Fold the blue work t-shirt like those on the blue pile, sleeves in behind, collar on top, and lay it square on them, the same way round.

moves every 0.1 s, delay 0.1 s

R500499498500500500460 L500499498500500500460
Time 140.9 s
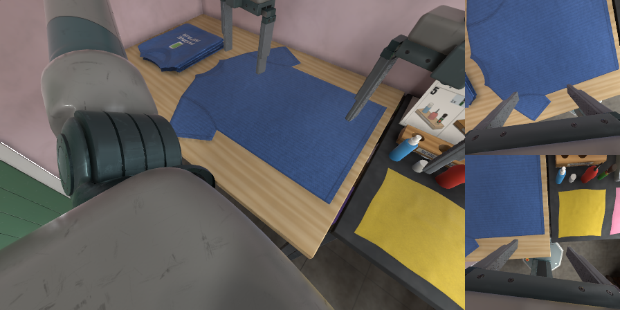C556 R565567302500600500561500421128e623512241 L506576379500600500561500421128e422524375 E553556

R500500499500502500460 L496499497500502500460
R499502499500504500460 L490500496500504500460
R499505499500507500460 L483501494500507500460
R498507499500509500468 L478503493500509500463
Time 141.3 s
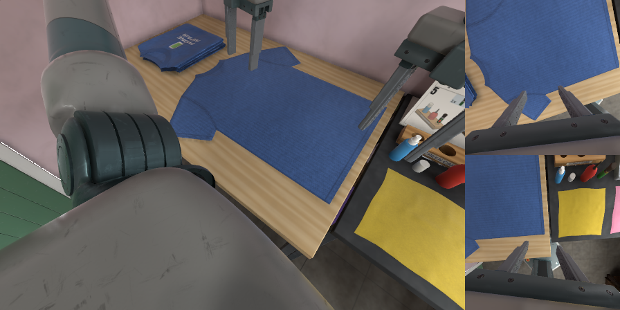C556 R565568302500600500559500419059e623512241 L504576378500600500559500419068e421525375 E553556

R498509500500511500500 L474504492500511500500
R498511500500513500500 L472505491500513500500
R499513500501515500500 L469507491500515500500
R499515500501516500500 L467508490500516500500
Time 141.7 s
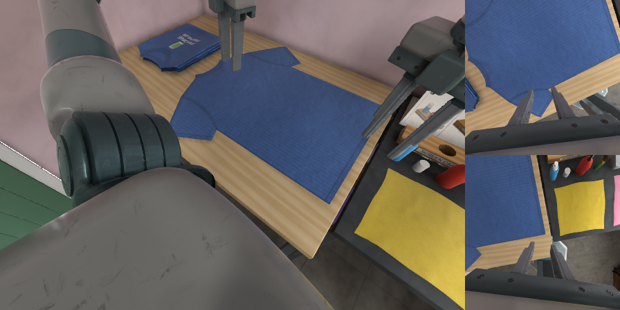C556 R564571303500600500548500413041e623513242 L496578376500600500549500413046e415532373 E553556

R499516499500517500500 L466511490500516500500
R498518499500517500500 L466512489500517501500
R498520500500518500500 L465515489500518501500
R498523500500519500500 L465517489501519501500
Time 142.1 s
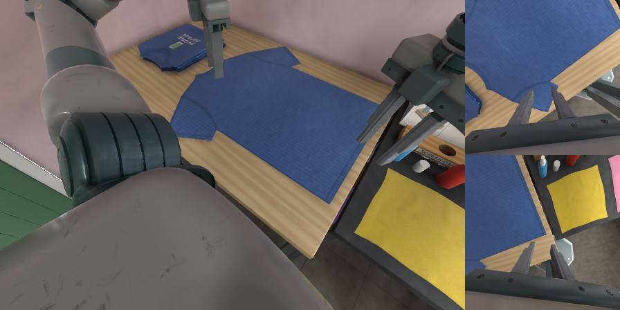C556 R564577303500600500531500405041e623514242 L485582373500600500532500405046e407544370 E553556

R499524500500520500500 L465519489501520500500e476538481
R499526499500520500500 L465520489500520500500e473532477
R499527499501520500500 L465522489500521501500e471526474
R499528499501521500500 L466523490500521501500e471524472
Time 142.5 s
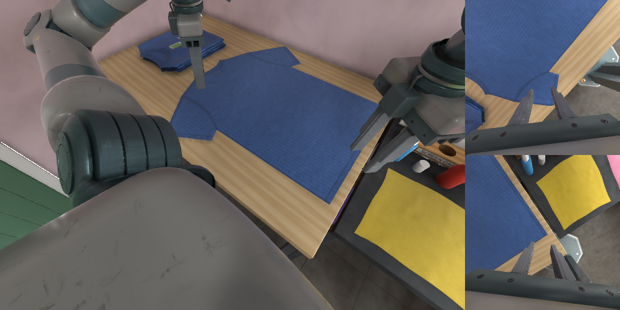C556 R564585303500600500510500400041e624517243 L474588370501600500510500400046e400557364 E553556

R500529499501521500500 L469524490500521501500e472519471
R500530500500521500500 L471525490500521500500e471514468
R500531499500521500500 L472526491500520500500e470509466
R499531499500520500500 L473527491500520500500e470507465
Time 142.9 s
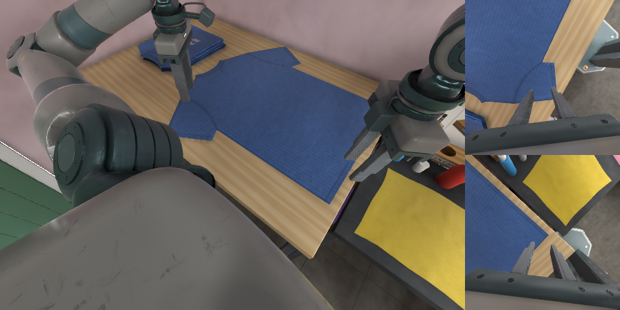C556 R564595304500600500486500401041e624521244 L465597367500600500486500401046e390564355 E553556

R500530499500520500500 L475526492501520500500e473504466
R500530499500519500500 L477526492501519500500e475501467
R500529499500519500500e500512505 L479525492501519500500e477497468
R500528499501518500500 L481525493500518500500e480493471
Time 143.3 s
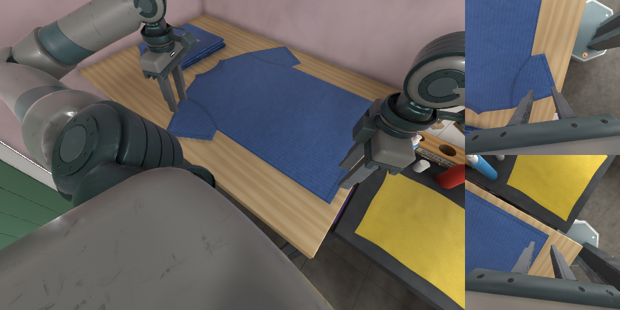C556 R564604304500600500465500406041e625525245 L457605365500600500465500406046e381566344 E553556

R500527499501517500500 L483524494500517500500e481489473
R500526499501515500500 L485524494500516500500e485486477
R501525498500514500500 L487523495501514500500e486482479
R502524498500513500500 L489523496501513500500
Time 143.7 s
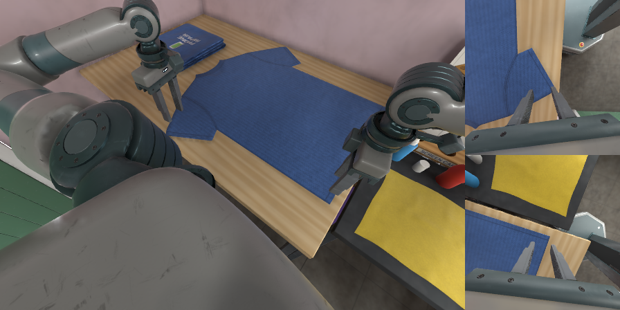C556 R564614304500600500448500415041e625529247 L451614364500600500448500415046e374564334 E553556

R502523498500512500500 L491522496501511500500
R502520498500510500500 L493520496500510500500
R502515498500508500500 L495515497500508500500
hold
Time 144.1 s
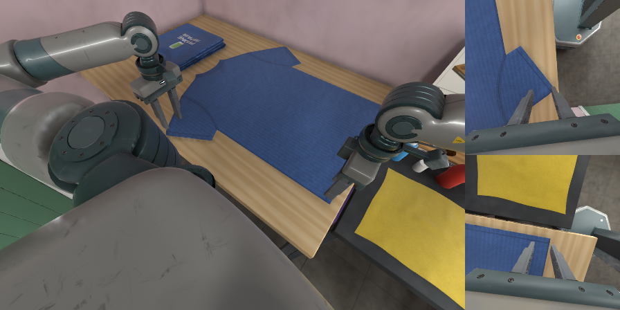C556 R565621304500600500437500422041e625534247 L449621363500600500437500422046e371560329 E553556

hold
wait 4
R499498498 L500498498
hold
hold
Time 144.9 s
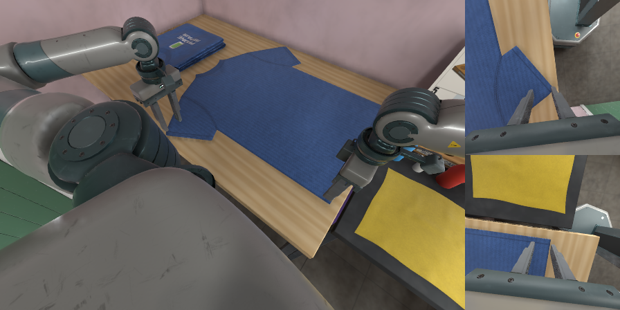C556 R565622303500600500435500424041e626535247 L448623363500600500435500424046e370560328 E553556

R500499498
hold
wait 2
R500501499 L500501499
R500504499 L500503499
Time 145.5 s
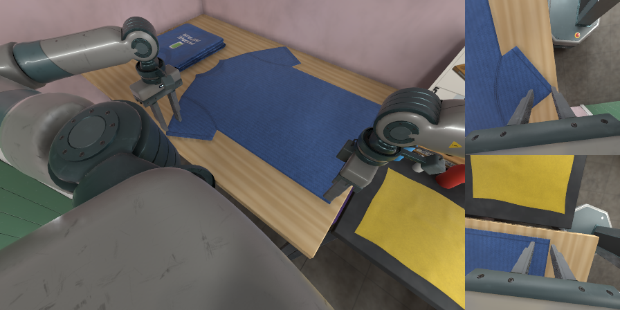C556 R565622303500600500435500424041e626535247 L448622362500600500435500424046e370560328 E553556

R501507500 L500506500
R501509500 L499508500
R501510501 L499509500
R501510501 L499510500
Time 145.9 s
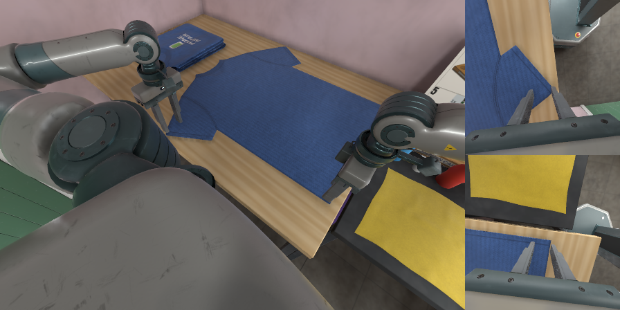C556 R565625303500600500435500424041e626536248 L448625363500600500435500424046e370560328 E553556

R501509500501499500500 L499509500
R501507500 L499507500
hold
R500502499 L500502499
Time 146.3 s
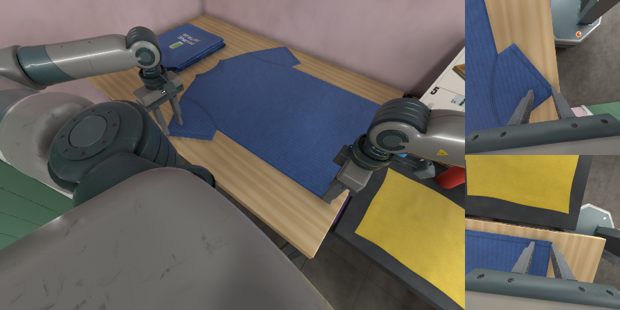C556 R565628304500600500436500424041e626539248 L448627363500600500435500424046e370560328 E553556

Le501504501
hold
hold
hold
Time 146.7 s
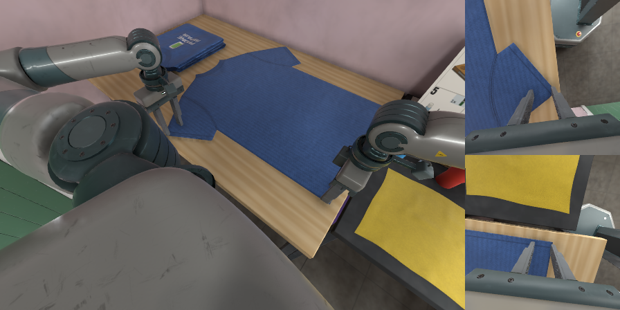C556 R566628304500600500436500423041e626539248 L448628363500600500435500424046e370560328 E553556

hold
R500500499
R500501499 L500500499
R500502499 L500501499
R500503499 L500502499
R500503499
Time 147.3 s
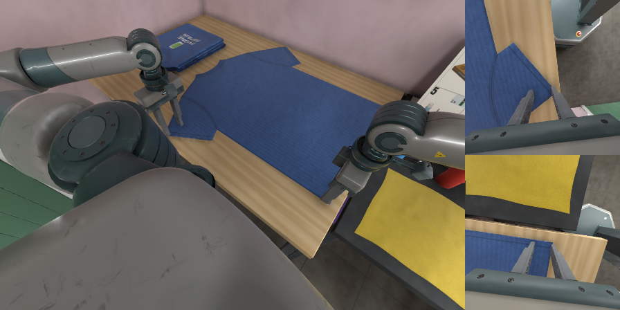C556 R566629304500600500436500423041e626540248 L448629363500600500435500424046e370561328 E553556

R500503499 L500502498
R500503499 L500502499
L500502499
L500502499
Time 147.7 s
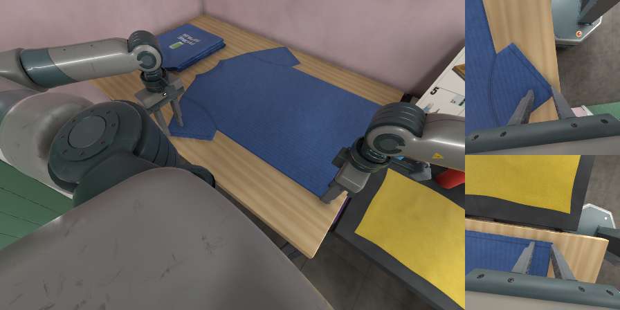C556 R566630304500600501436500423041e626540248 L448630363500600500435500424046e370561328 E553556

L500503499
hold
hold
hold
R500502499499500500460 L500502499500500500460
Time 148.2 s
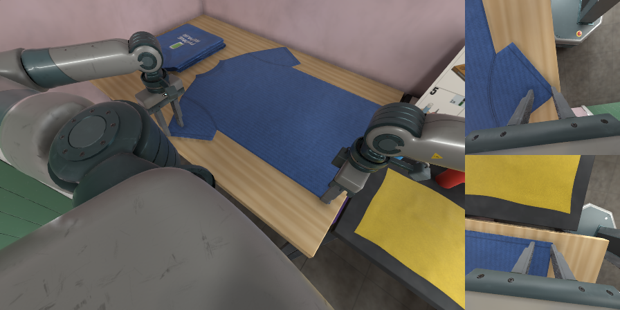C556 R566630304500600501436501423041e626540249 L448630363500600500435500424046e371560329 E553556

L500502499500500500490
L499502499501500500490
L499502499501500500490
R499502498 L500501499
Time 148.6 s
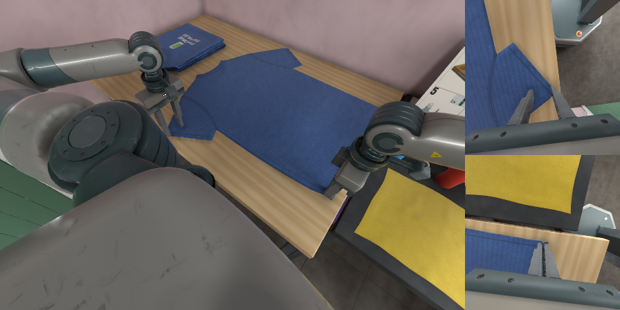C556 R566630305500600500436500423004e626540249 L448630363500600500435500424046e370560328 E553556

hold
L500501499500500500490
L500501499500500500490
L499501499500500500490
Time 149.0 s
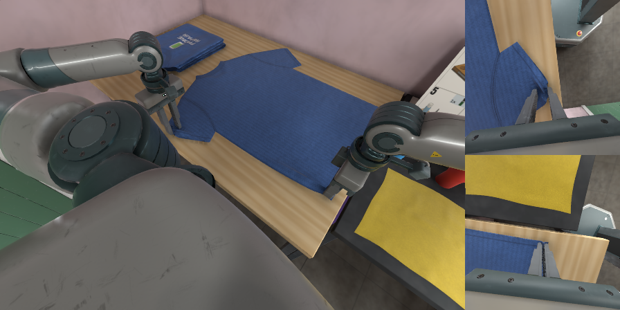C556 R566630305500600500436500423004e626540249 L448630363500600500435500424026e370560328 E553556

L499501499500500500490
L499501499500499500492
L499502499500499500492
L499501498500500500495
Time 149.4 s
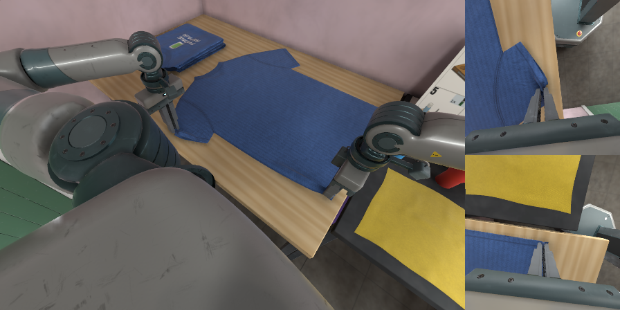C556 R566630305500600500436500423004e626540249 L448630363500600500435500424008e370560328 E553556

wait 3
L499502498
hold
hold
R499503498 L499501498
hold
R499502498
L499502498
hold
hold
L499501498
hold
hold
R498501497 L498499497499500501500
R497499496 L497497496499500502500
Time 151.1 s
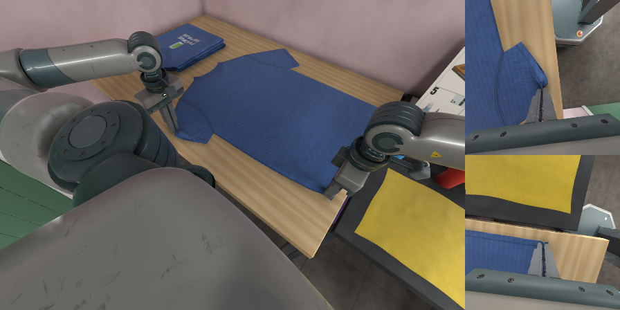C556 R566630304500600500436500423004e626540249 L448630363501600500435501424003e370560328 E553556

R496497494 L496495495498500503500
R496496493 L495493494497500503500
R495495492 L495492493497500503500
R494494492500501500500 L494493492497500503500
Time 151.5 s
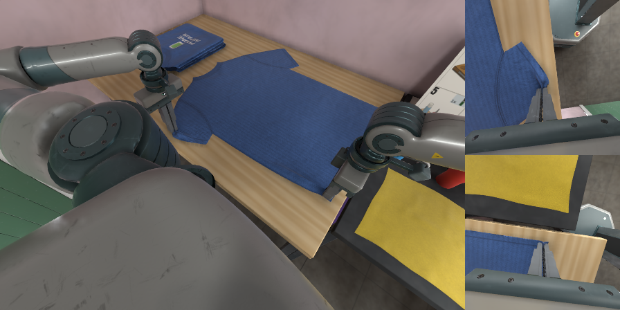C556 R565629303500600500436500423004e626540248 L447629362498600498435498424003e370559328 E553556

R493495491 L493494491497500503500
R492496490 L492495490496500503500
R491497488 L490495488495500504500
R489497486 L489496486495500505500e501498502
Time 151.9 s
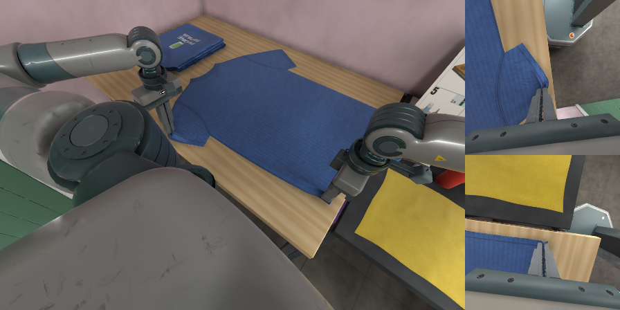C556 R563628301500600500435500424004e626539248 L445627360495600495435493424003e371558329 E553556

R487497484 L487497484494500505500e500499500
R485498482 L486497482494500506500e498497499
R485498481 L485497481493500506500e498489500
R485498481 L485497481493500506500e499482501
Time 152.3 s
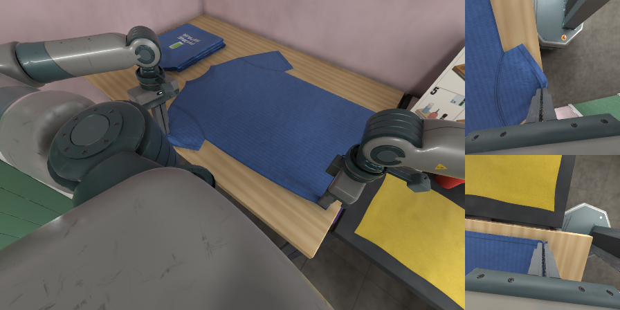C556 R559627296500600500435500424004e625538248 L441626355490599489436485425003e370557328 E553556

R486498482 L486497483494500505500e500481501
R487498484 L488496485494500505500e500486502
R489498486 L489497486495500504500e499489500
R490496488 L491496488e499490499
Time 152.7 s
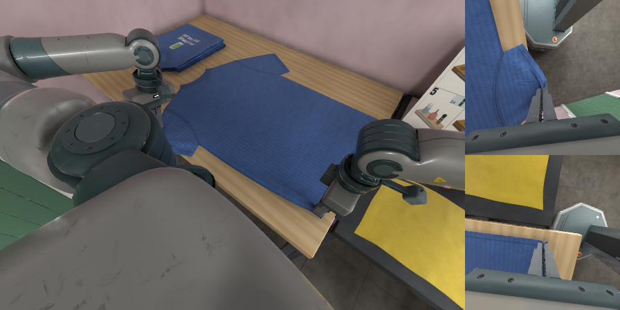C556 R554627291500600500435500424004e625538249 L437626350484597482437476426003e370552328 E553556

R492495490 L492495490498500503500e500487499
R494495491 L494494492498500502500e500487500
R497495494 L497492495e501491502
R499494497 L500488499e502493503
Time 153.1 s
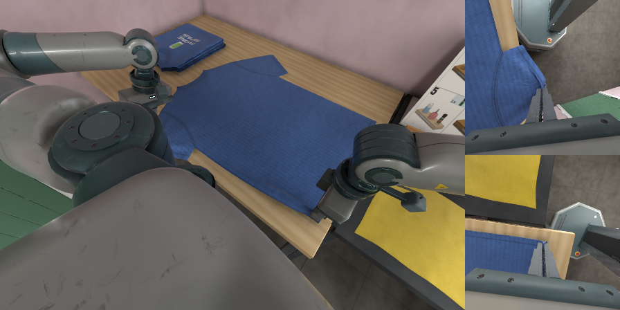C556 R552625288500600500435500424004e624536250 L434624347481596478438471427003e370548328 E553556

R501493501 L503482503e505489507
R503492502 L506476507e507484511
R504491504 L509470510e510481515
R505490505 L512467512e511478517
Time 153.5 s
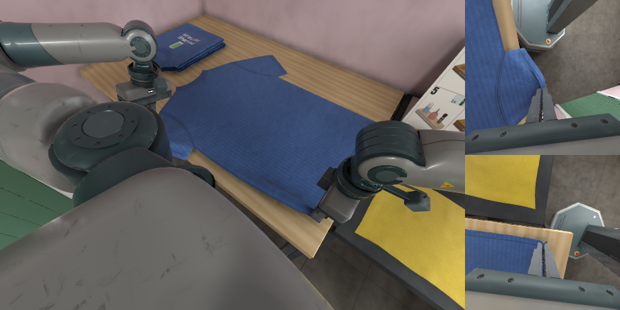C556 R552623288500600500435500424004e624535249 L435619348481596478438471427003e370545329 E553556

R505491505 L513466513e513474518
R505492505 L514467514e514477519
R506493505500500501500 L514470515e514482519
R506493505 L515474515e514484519
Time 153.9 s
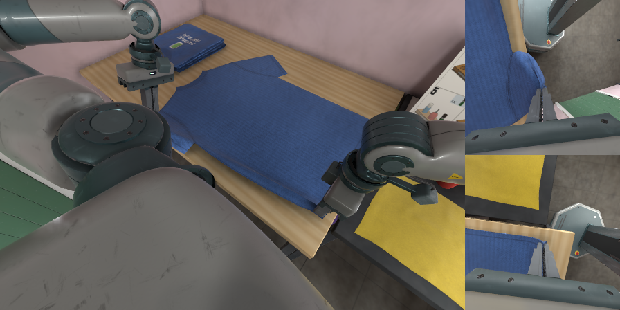C556 R553621290500600500435500424004e625533249 L438609352481596478438470427003e374538334 E553556

R505494505499500501500 L515477516e515484519
R505494505498500502500 L515480516e516485519
R504495505498500502500 L515482517e516491520
R505495505498500503500 L516483517e516493520
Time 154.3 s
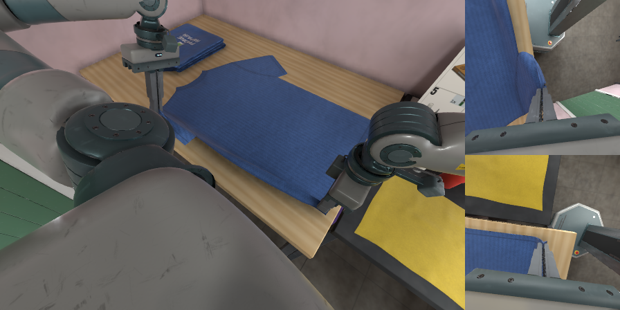C556 R555619292499600498435498424004e625533247 L443601358481596478438470427003e378532340 E553556

R505496504498500503500 L516484518e517492520
R505496504497500502500 L516485518e519493521
R505496504497500502500 L517486518e518493520
R504497504497500502500 L517487519e518495520
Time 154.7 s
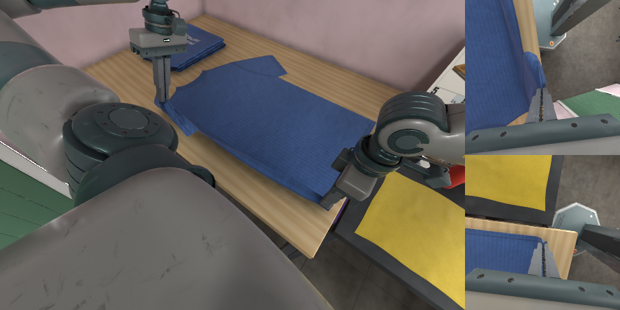C556 R557618293495600496435494424004e626533246 L448596364481595477438470427003e383530346 E553556

R504497504498500502500 L517488518e518495519
R504497504498500502500 L517489518e519496519
R505497504498500502500 L516490518e518497518
R504498504498500502500 L516492517e518499518
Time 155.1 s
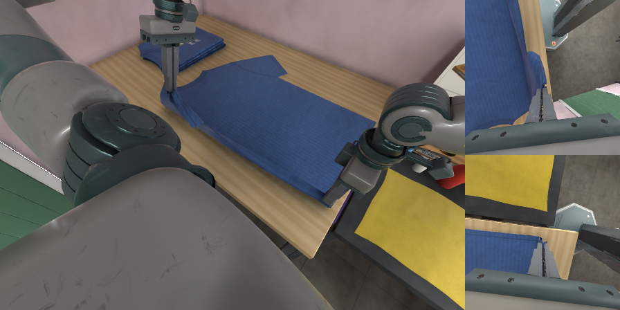C556 R558617295493600493436490424004e626534246 L454593370481595477438470427003e389528351 E553556

R504498504498500502500 L515493517e517500517
R504499503 L514494515e516499515
R503498502499500501500 L510496510
L505497505
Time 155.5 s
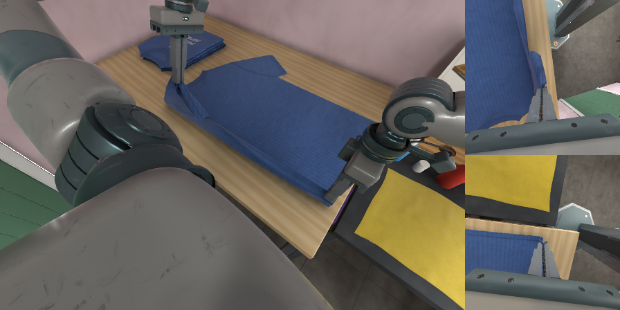C556 R559617297491599490436487424004e626535246 L459591376481595477438470427003e394527357 E553556

hold
hold
hold
hold
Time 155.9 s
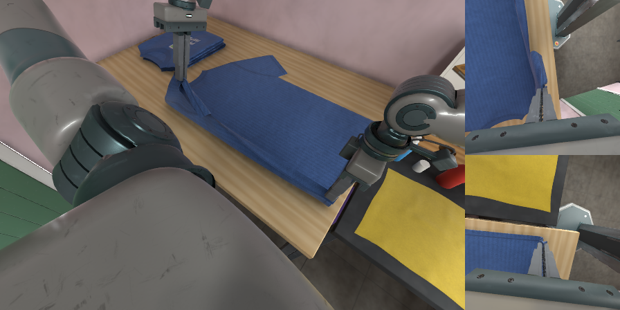C556 R560616297491599490436486424004e627535246 L460590378481596478438470427003e395527358 E553556

R500500499
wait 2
R501499501499500501500 L504499503e508502507
R503499502498500502500 L509499509e512503511
R505499504496500503500 L514500514e517507516
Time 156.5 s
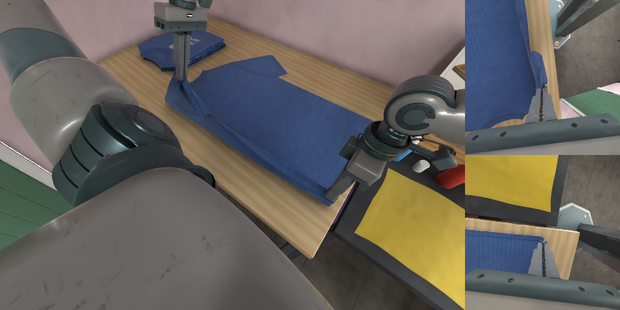C556 R560617297490599489436485425004e627535246 L461590378481596478438470427003e396527358 E553556

R506499506496500504500 L517501518e520511519
R505499506495500504500 L517502519500500500500e521514520
R505499506495500504500 L517503519e522514520
R505500505495500504500 L516504518500500500500e521507517
